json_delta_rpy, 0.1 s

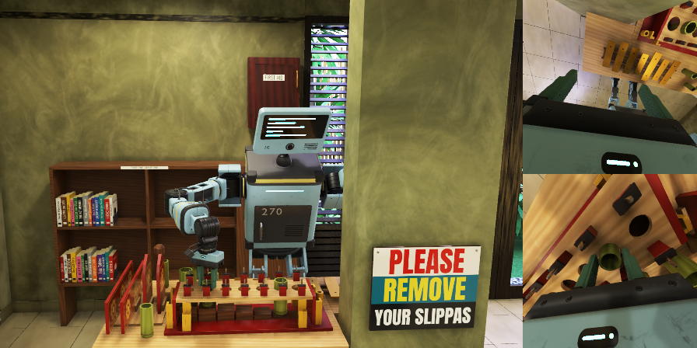R 599 -327 884, 0 0 -100, -50 -86 0, 43. L 430 266 1234, 0 0 -100, 0 -100 0, 110. Base. Camera 2142 -248 1538, -98 7 -17, 7 100 1

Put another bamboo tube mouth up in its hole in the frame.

{"right": {"position": {"x": 0.8, "y": -0.3, "z": 9.2}}}
